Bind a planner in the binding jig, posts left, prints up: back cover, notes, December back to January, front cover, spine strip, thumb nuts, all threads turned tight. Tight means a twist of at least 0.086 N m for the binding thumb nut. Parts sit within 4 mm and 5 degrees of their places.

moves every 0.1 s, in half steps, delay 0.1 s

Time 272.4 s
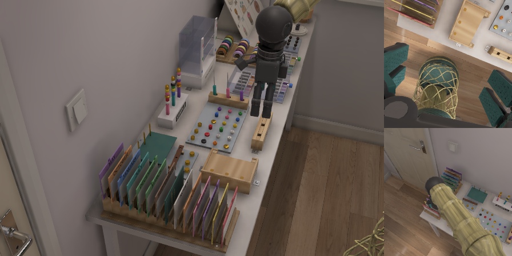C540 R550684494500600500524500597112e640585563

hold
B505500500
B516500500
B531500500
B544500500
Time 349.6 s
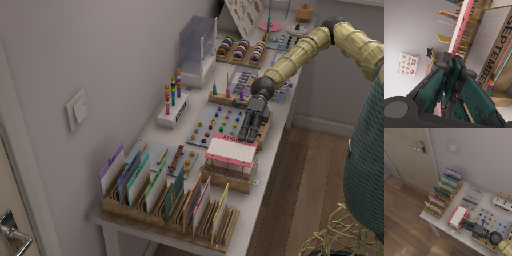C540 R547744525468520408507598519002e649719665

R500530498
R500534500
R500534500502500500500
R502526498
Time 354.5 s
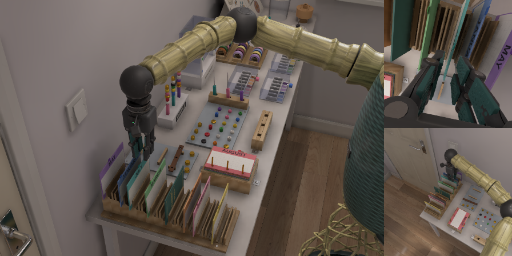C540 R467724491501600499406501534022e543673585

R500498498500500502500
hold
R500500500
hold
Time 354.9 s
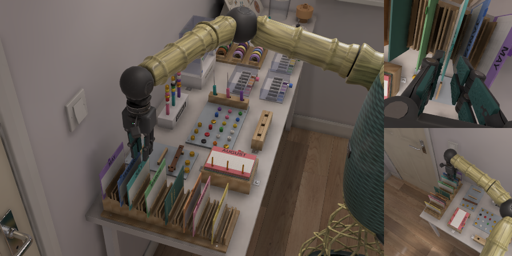C540 R467724491500600500406500534022e543673585

hold
R500500502
hold
hold
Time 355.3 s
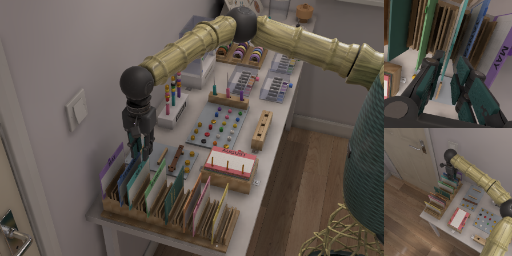C540 R467724491500600500406500534022e543673585

hold
R502514498502500500494
R502528498
R502538498e496526501
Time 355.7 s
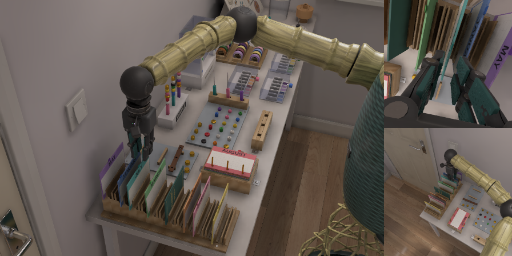C540 R467726491500600500406500534016e543674585

R502538500
R502530500
R500516500
hold
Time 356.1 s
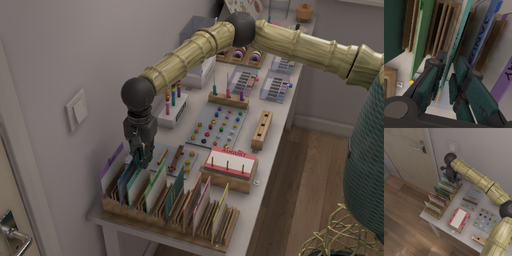C540 R467733491500600501406500534016e542677585

R500502500
R500500500500500500484
hold
hold
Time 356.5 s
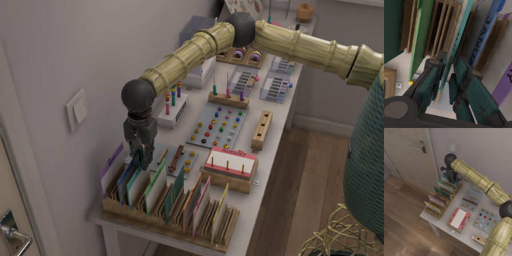C540 R467734491500600501406500534003e542678585

hold
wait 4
R502498498
hold
hold
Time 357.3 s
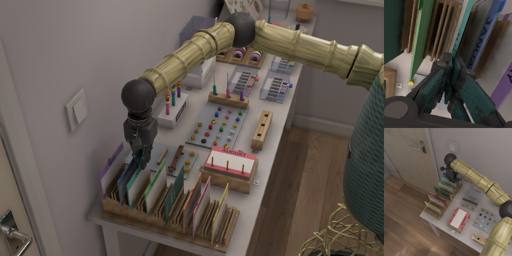C540 R467734491500600501406500534002e542677585

hold
R500486498
R500466498
R500436500e503474497
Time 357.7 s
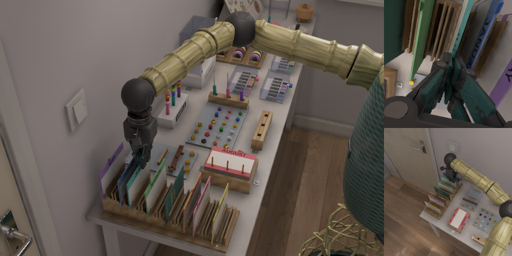C540 R467731491500600501406500534002e542675584

R502414500e505462495
R502404502e507452492
R502402502498502498500e507454492
R511420504493506497500e510468506
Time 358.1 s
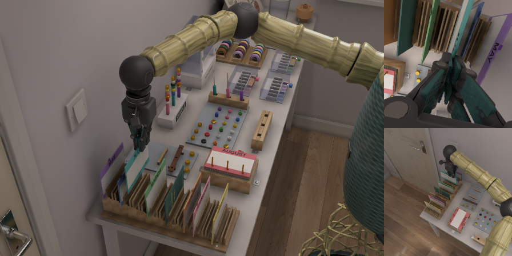C540 R467711491500600500406500534002e544666583

R520442508490510494500e513486522
R534472515484514491500
R545494519479520490500
R552508521477524489500
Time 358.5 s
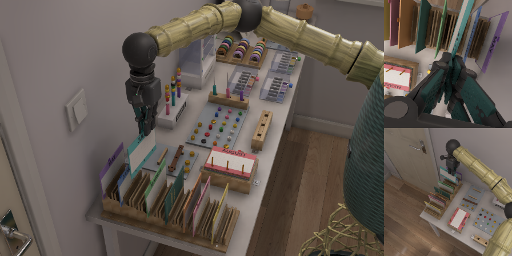C540 R474703494504599489410509543002e547666592

R554512523474524485500e529544576
R554516521472524486500e531550575
R554518521472524486500e538550578
R554514523474524485500e541548575
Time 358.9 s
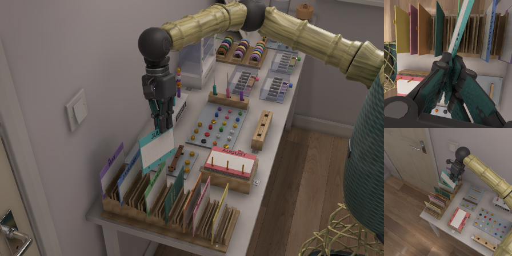C540 R486706498509595469421526555002e555675608

R554516523474524485500e545550574
R554518521473524488500e549552573
R554520521473526488500e555552574
R554520523474526485500e559552571
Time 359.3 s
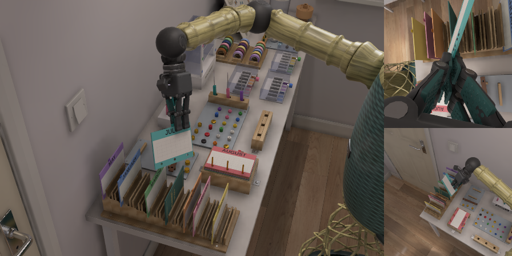C540 R497710503510586450435544562002e565685624

R554520523474524485500e562554568
R554524521473524488500
R554526521473524488500
R552528523475524487500
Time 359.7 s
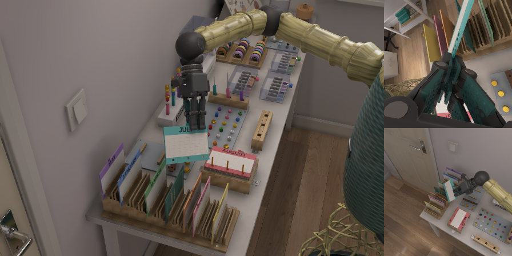C540 R509714508506574433452561562002e580696638

R552528523475524487500e578550557
R554530521475524487500e584554555
R554532521473524488500
R552532523473524488500
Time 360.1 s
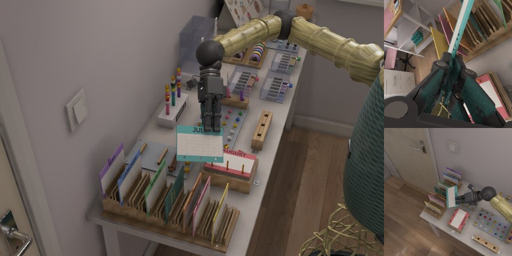C540 R520721513498559419469576557002e597706650

R552536523475524487500
R552536523475524487500
R552538521475524487500e598540534
R552536521475524487500
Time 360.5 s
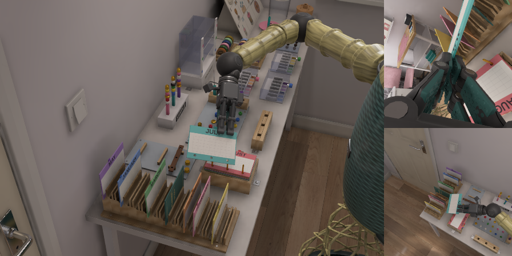C540 R531729518487543411486588545002e618714659

R552536523475524487500
R550534524475522489500
R547532520477522489500
R540530516479518490500
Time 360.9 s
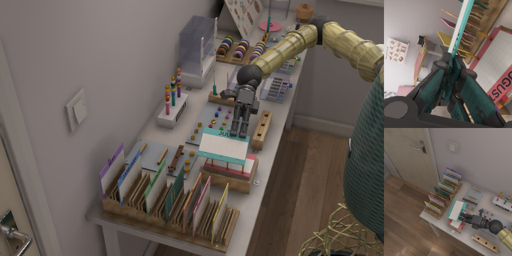C540 R542736523474528408501596529002e639718664

R532522513484514493500
R521516510489510494500
R513510505493506497500
R506504501498502498500
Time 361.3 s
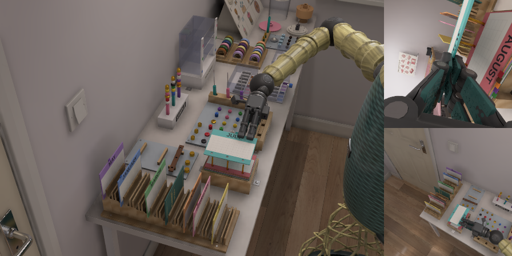C540 R547740525468521408507598519002e649720665

hold
hold
R500506498
R500514498
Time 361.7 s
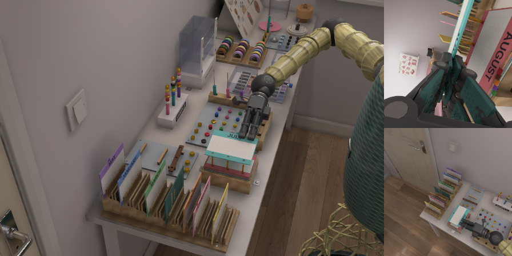C540 R547741525468521408507598520002e650720665

R500518498
R500520498
R500524500
R500528500e503520495
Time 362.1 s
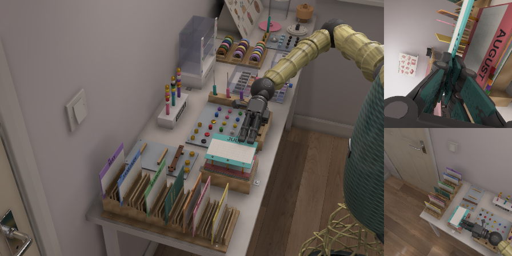C540 R547745525468521408507598519002e650722664

R500530500
R500532498
R500524498
R500516498
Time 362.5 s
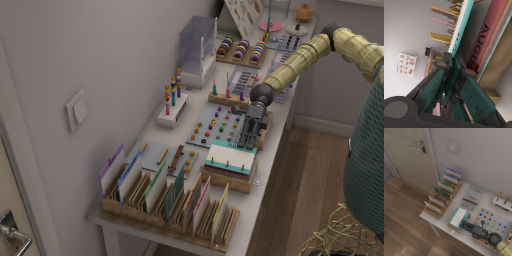C540 R547751525468521408507598519002e650726663

hold
hold
hold
R500500500500500500510
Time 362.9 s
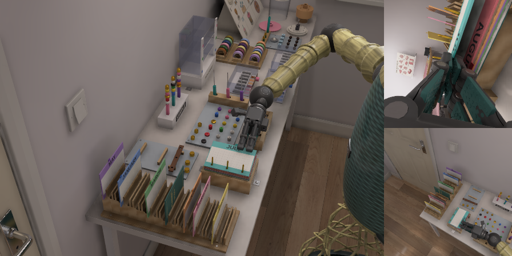C540 R547752525468521408507598519002e650726663

R500500500500500500504
R503500503
R505500511
R509500521
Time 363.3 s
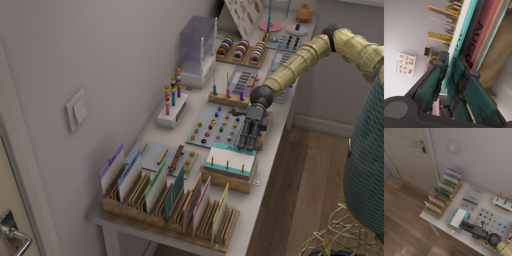C540 R548752526468521408507598519010e651726663

R511500530
R512492534502496502500
R510476526509490504500
R505458513516484509500e495474505
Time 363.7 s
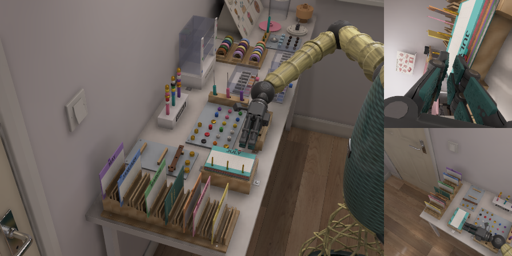C540 R550750533470523407505597522010e657721665

R500444498521480512500
R490444484523478511512
R479454470525476511500
R468468458525474511500
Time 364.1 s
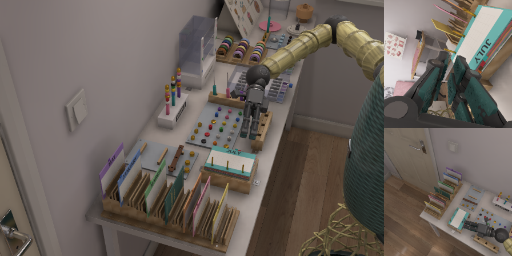C540 R548739530483537409492592538022e646717665

R462478447525474513500e382506477
R458484442525476513500e374504468
R456486440525476513500e373496462
R456486442525476513500e376488458
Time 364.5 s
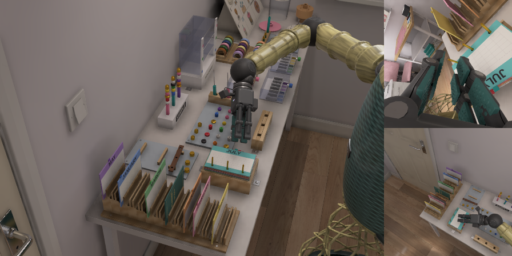C540 R539735519495552415476582552022e620717659

R458486442525476513500e381480454
R461488445525476513500e386472449
R462490447525478513500e394470446
R463490451525478513500e399470440
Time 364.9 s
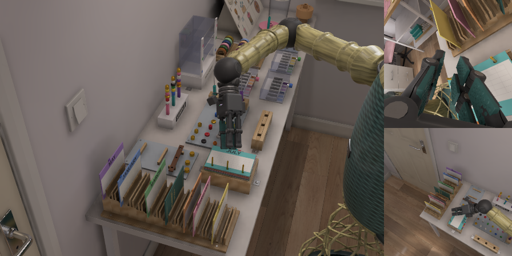C540 R531733507504567426459568560022e595712648

R465492452525476513500
R468494456525476513500
R469494460525476513500
R471496461525476513500e427462438
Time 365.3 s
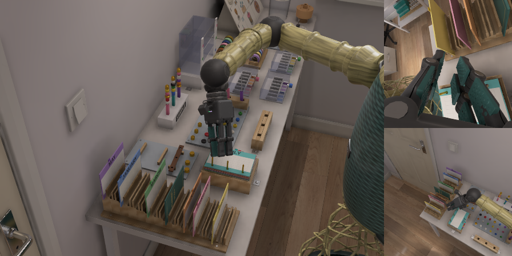C540 R523732497510581442442552562022e576704635

R473498463525476513500e433464439
R474500467525476513500e435460439
R475498469525478513500e443458437
R475498469525478513500e447458436
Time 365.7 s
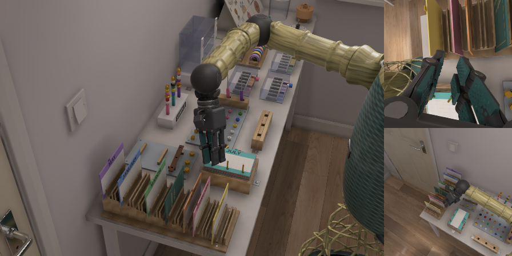C540 R517731490511591459427535559022e562696621

R477504468525476513500
R475498469525476513500
R477500470525476513500
R477498470525476513500e460464431
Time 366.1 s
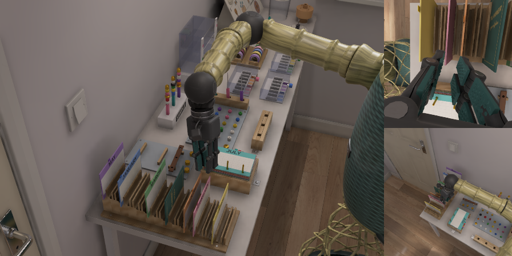C540 R512731484508597479415517549022e552686607

R477500470523478513500
R478500474521480512500
R483498479518484508500
R488500484514488507500
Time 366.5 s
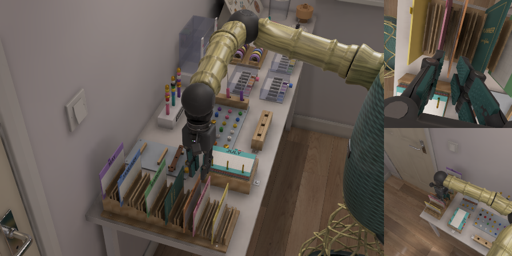C540 R507731478502600496407504537022e546679594

R492500490507492505500
R497500495503496503500
R500500498502498502500
hold
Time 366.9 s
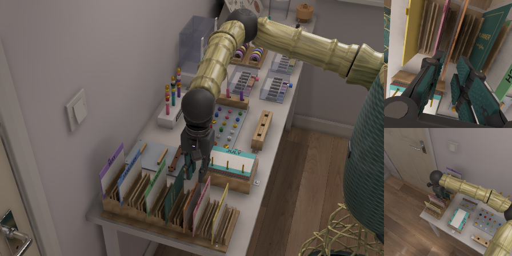C540 R506731477500600500406500533022e545677591

hold
R500514500498500500494e498516500
R500528500e498522502
R500538500500500500500e498522502
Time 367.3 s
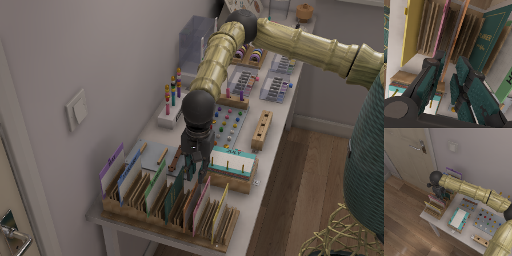C540 R506735477500600500406500533016e544679591

R500538498e498518500
R502530498e498516500
R502520500
hold
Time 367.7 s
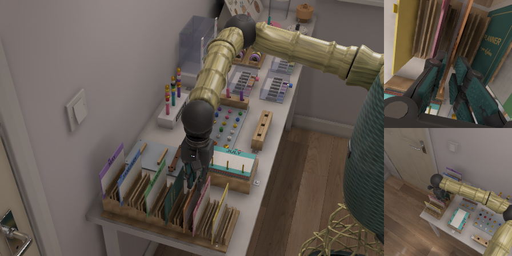C540 R506741477500600500406500533016e544683591

hold
R500498500500500500484
R500500500
hold
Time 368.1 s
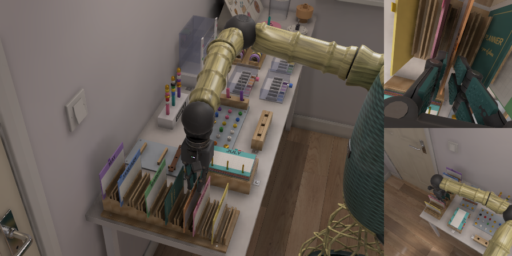C540 R506741477500600500406500533002e544683591

hold
hold
hold
R500486500
R500468500
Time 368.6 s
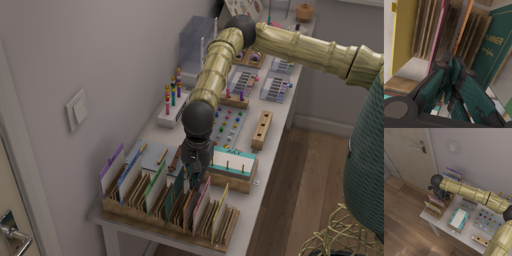C540 R506740477500600500406500533002e544682591

R500438498e504468501
R500414500e503464495
R502402500e505454497
R502402502498502498500e508452498
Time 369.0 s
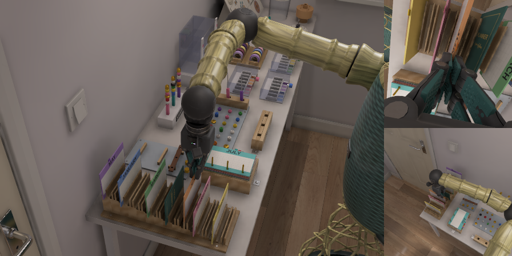C540 R506724477500600500406500533002e545674591

R505418505495506497500e513462512
R511440514491510496500e516482525
R517468521484516491500e520506543
R522490526479520488500e523530558
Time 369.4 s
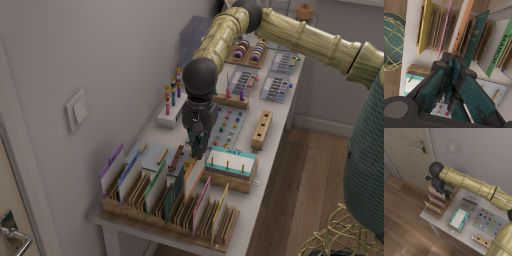C540 R509710479503600492409506540002e548669596

R525504529477522487500e527544566
R527508531475524487500e534546572
R529510530475524487500e539548573
R529510530475524487500e543548573
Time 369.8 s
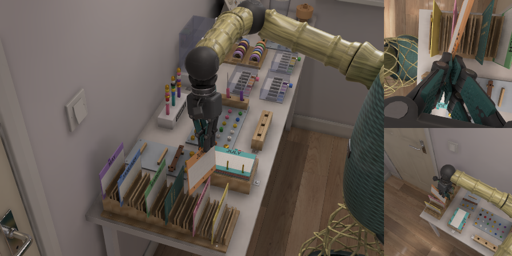C540 R515712486508596473418522553002e555679610

R527510531475524487500e547548572
R527510531475526487500e550550571
R527510531475524487500e552554566
R527512531475524487500
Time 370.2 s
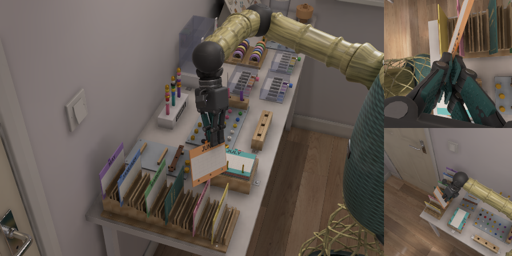C540 R521714492510588454431540561002e566689625

R527516531475524487500
R527516531475524487500
R527516531473524488500
R525518531475524487500e572554556
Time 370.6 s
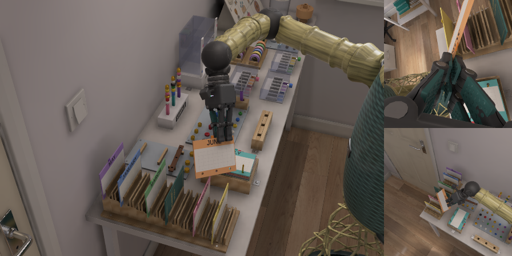C540 R526717499507577436447557563002e580699639

R525522531475524487500e575556553
R527524531475524487500e581550552
R527524531473524488500e586546549
R527526531475524487500e588544544
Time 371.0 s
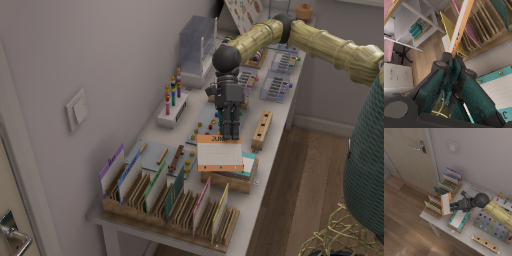C540 R532722506501563422465573558002e597710649

R525530531475524487500
R525530531475524487500
R525530531475524489500
R525530531475524489500
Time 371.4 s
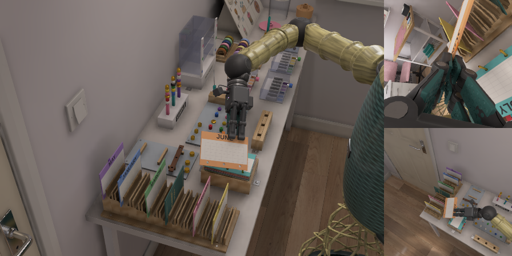C540 R538729513490547412482586548002e617717657

R527530531475524487500
R526532533475524487500
R525532531475524489500
R525530529477524489500e587520514
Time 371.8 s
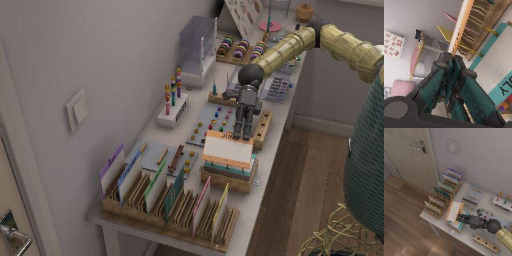C540 R543736520477531408497594533002e637721663

R520524524479520490500
R516518519484514493500
R509512512489510494500
R506508507493506497500
